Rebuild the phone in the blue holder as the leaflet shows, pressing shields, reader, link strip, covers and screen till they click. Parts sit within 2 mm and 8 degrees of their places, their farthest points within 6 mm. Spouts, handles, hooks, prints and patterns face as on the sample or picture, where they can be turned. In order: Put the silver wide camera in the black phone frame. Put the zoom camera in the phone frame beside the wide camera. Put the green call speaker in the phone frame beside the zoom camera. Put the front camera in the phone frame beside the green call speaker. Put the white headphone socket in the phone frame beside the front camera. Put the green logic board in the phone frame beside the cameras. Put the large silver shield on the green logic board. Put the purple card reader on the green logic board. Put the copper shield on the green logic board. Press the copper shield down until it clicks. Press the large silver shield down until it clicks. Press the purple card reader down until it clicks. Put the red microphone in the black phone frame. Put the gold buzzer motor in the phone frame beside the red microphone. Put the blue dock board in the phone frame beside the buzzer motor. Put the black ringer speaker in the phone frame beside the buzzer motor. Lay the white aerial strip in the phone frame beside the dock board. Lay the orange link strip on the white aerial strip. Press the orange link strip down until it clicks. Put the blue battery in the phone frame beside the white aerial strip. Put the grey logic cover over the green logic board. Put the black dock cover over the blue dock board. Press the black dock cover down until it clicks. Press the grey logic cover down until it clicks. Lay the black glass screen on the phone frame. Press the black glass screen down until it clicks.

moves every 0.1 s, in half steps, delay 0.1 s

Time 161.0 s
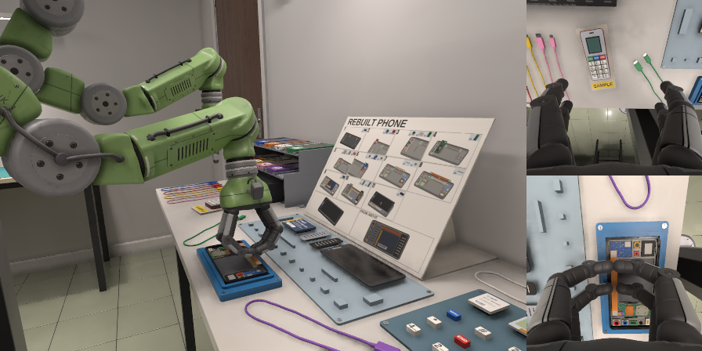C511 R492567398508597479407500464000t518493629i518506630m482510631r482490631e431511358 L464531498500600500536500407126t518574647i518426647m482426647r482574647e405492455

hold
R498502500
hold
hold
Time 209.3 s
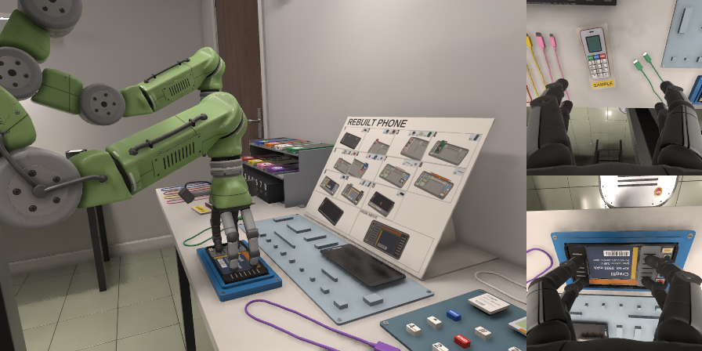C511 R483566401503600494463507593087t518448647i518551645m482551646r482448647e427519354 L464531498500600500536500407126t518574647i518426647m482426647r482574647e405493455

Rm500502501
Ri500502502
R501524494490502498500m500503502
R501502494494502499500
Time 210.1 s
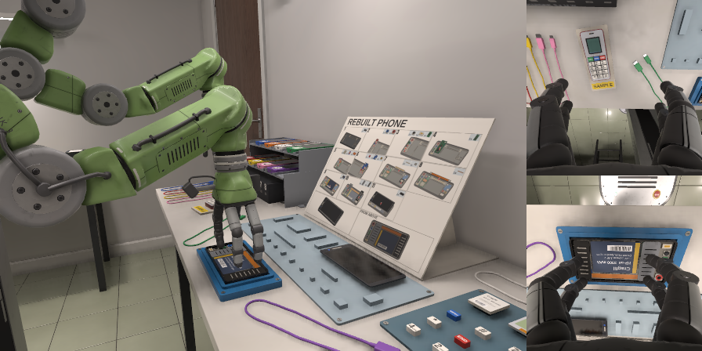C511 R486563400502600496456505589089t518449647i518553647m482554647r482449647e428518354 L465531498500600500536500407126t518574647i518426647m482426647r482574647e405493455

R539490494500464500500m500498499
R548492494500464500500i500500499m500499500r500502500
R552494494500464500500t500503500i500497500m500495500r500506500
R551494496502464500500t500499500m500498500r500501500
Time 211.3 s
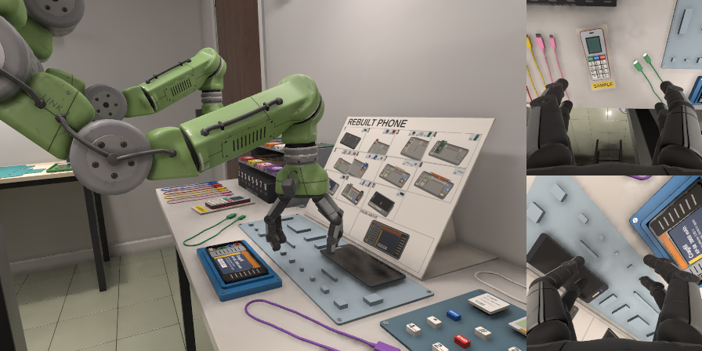C511 R520561397502600500404502528084t518450647i518550647m482550647r482451647e450511365 L464531498500600500536500407126t518574647i518426647m482426647r482574647e405493455

R550504494502464500500
R552504494502466500500
R550506494500466500500
R545506495500464500500
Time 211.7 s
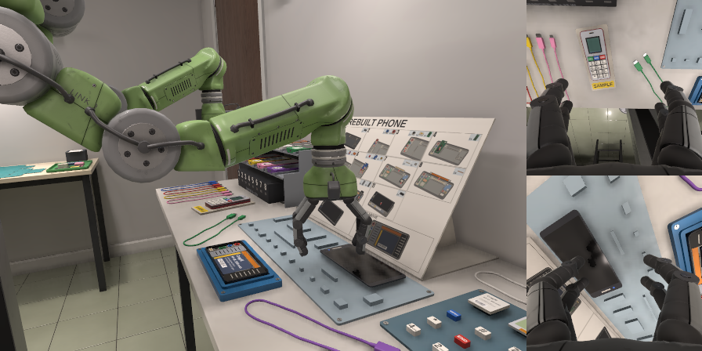C511 R531562396501600500400501501084t518450647i518550647m482550647r482451647e460508367 L464531498500600500536500407126t518574647i518426647m482426647r482574647e405493455

R539508496500464500500
R533508497500464500500
R527508496500466500500
R519508497500472498500
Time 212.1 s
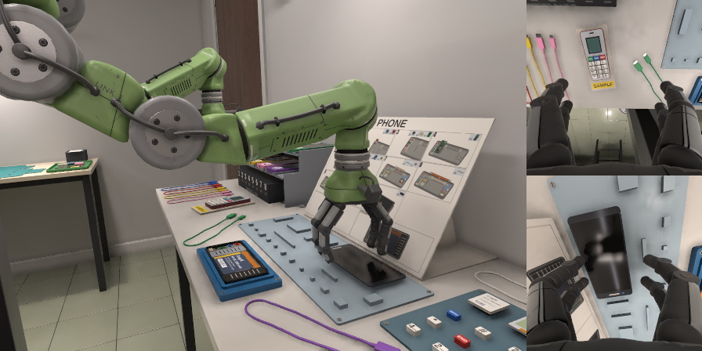C511 R539564396499600500403499474084t518450647i518550647m482550647r482451647e467505368 L464531498500600500536500407126t518574647i518426647m482426647r482574647e405493455

R512508498500478498500
R506502499500486500500
R500500498500496500500
hold
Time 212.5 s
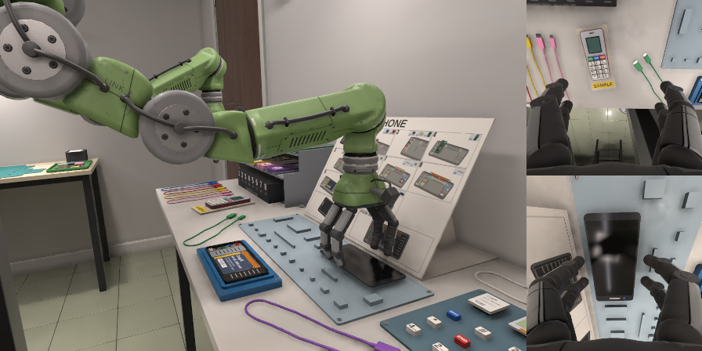C511 R541566396499600500407499463084t518450647i518550647m482550647r482451647e469504369 L464531498500600500536500407126t518574647i518426647m482426647r482574647e405493455

hold
R498498500
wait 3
R498508500
R498518500
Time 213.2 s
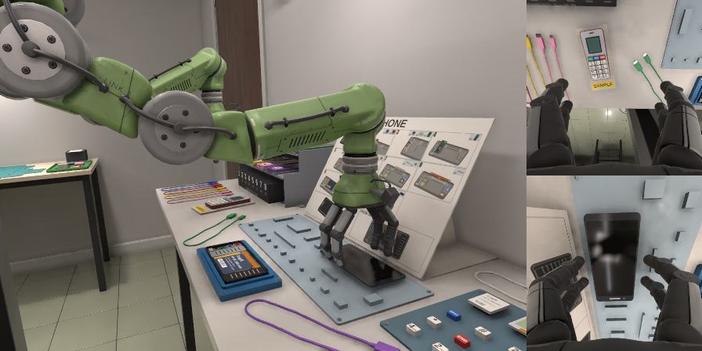C511 R541566396500600500407500464084t518450647i518550647m482550647r482451647e469504369 L464531498500600500536500407126t518574647i518426647m482426647r482574647e405493455

R498518500
R500512500
R498508500
R498504498
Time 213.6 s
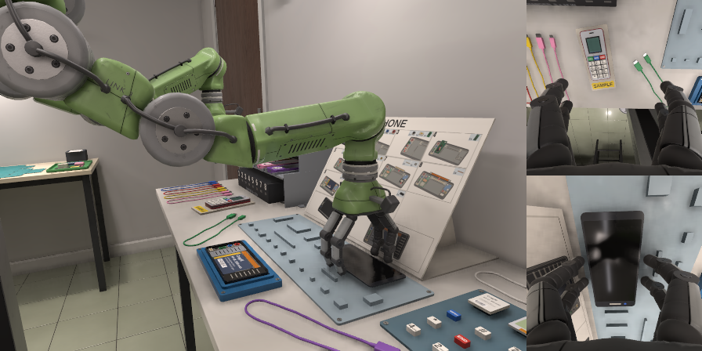C511 R541569396500600500407500464084t518450647i518550647m482550647r482451647e469505369 L464531498500600500536500407126t518574647i518426647m482426647r482574647e405493455

hold
hold
Rt500504500i500497500m500497500r500502500
Rt500506500i500495500m500495500r500504500
Ri500495500
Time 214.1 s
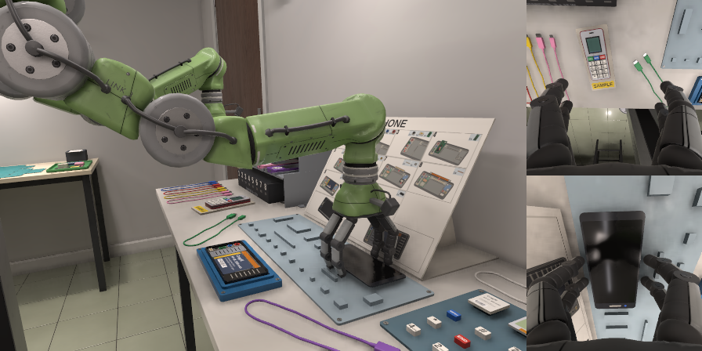C511 R541570396500600500407500464083t518451647i518550647m482549647r482451647e469505369 L464531498500600500536500407126t518574647i518426647m482426647r482574647e405493455

Ri500495499m500495499r500499500
Ri500495497m500495497
Rt500498500i500498500m500498500r500502500
Rt500502500i500495501m500496501r500507500
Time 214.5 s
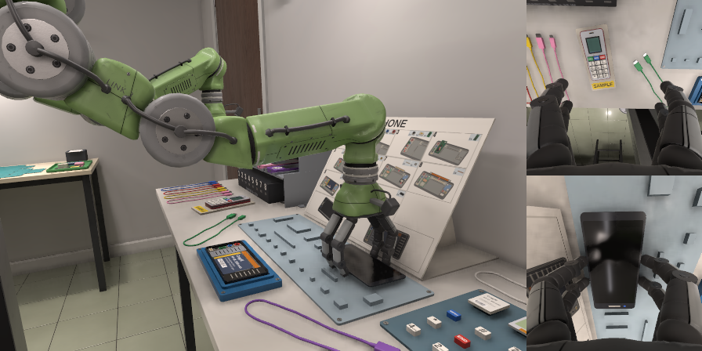C511 R541570396500600500407500464074t518454647i518544646m482544646r482452647e469505369 L464531498500600500536500407126t518574647i518426647m482426647r482574647e405493455

hold
Rt500505500m500494501r500508500
Rm500495500
hold
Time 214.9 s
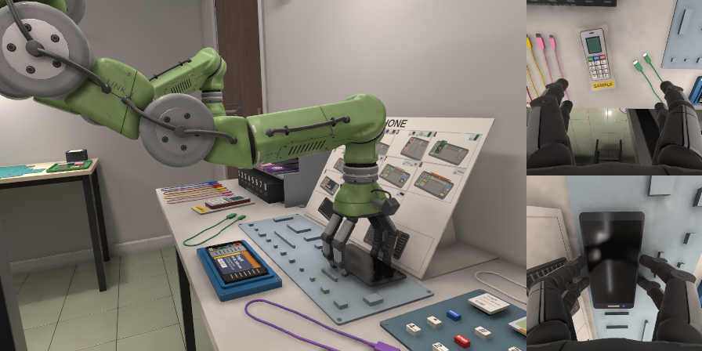C511 R541570396500600500407500464073t518454647i518543646m482543647r482452647e469505369 L464531498500600500536500407126t518574647i518426647m482426647r482574647e405493455

Ri500496500
hold
R496498499
R496490499
R494482499
R482480501
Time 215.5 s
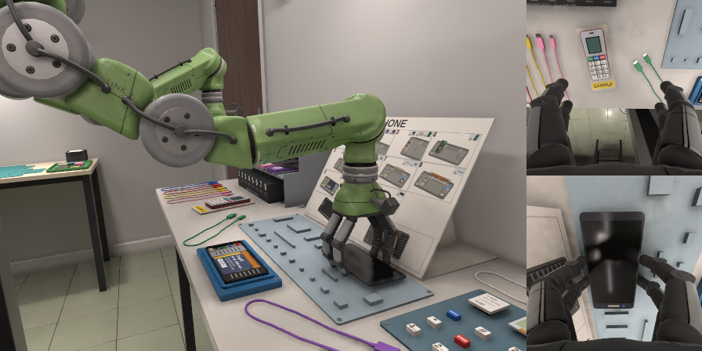C511 R541569396499600500407500464073t519454647i518543647m482543647r482454647e469505369 L464531498500600500536500407126t518574647i518426647m482426647r482574647e405493455

R463484504
R440486506
R424484508500498500500
R416486509
